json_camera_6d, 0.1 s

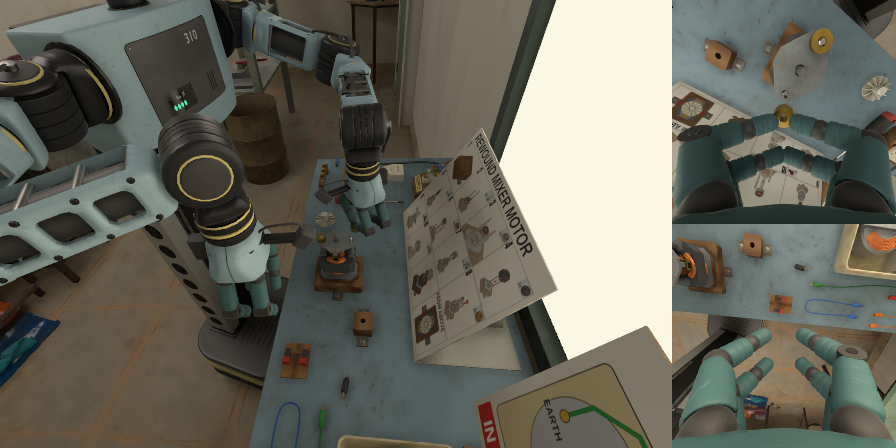R -106 100 436, 8 71 70, 2 70 -72, 24, tips 19 -20 131, 19 20 131, -19 21 131, -19 -20 131. L 56 3 642, 7 71 70, -44 -61 66, 8, tips 19 12 108, 19 -12 109, -19 -6 108, -19 5 108. Base. Camera 619, -7 -71 -70
{"right": {"position": [-0.106, 0.100, 0.436], "rotation": [0.997, -0.071, -0.037, 0.023, 0.697, -0.717], "gripper": 0.024, "thumb": [0.019, -0.020, 0.131], "index": [0.019, 0.020, 0.131], "middle": [-0.019, 0.021, 0.131], "ring": [-0.019, -0.020, 0.131]}, "left": {"position": [0.056, 0.003, 0.642], "rotation": [-0.898, 0.352, -0.265, -0.435, -0.613, 0.659], "gripper": 0.008, "thumb": [0.019, 0.012, 0.108], "index": [0.019, -0.012, 0.109], "middle": [-0.019, -0.006, 0.108], "ring": [-0.019, 0.005, 0.108]}, "base": [0.000, 0.000, 0.000]}

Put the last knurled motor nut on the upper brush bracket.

{"right": {"position": [-0.106, 0.099, 0.436], "rotation": [0.997, -0.070, -0.037, 0.022, 0.696, -0.718], "gripper": 0.024, "thumb": [0.019, -0.020, 0.130], "index": [0.019, 0.020, 0.131], "middle": [-0.019, 0.021, 0.131], "ring": [-0.019, -0.021, 0.131]}, "left": {"position": [0.057, 0.005, 0.644], "rotation": [-0.902, 0.345, -0.259, -0.425, -0.609, 0.669], "gripper": 0.000, "thumb": [0.019, 0.006, 0.104], "index": [0.019, -0.003, 0.102], "middle": [-0.019, 0.002, 0.102], "ring": [-0.019, -0.002, 0.102]}, "base": [0.000, 0.000, 0.000]}
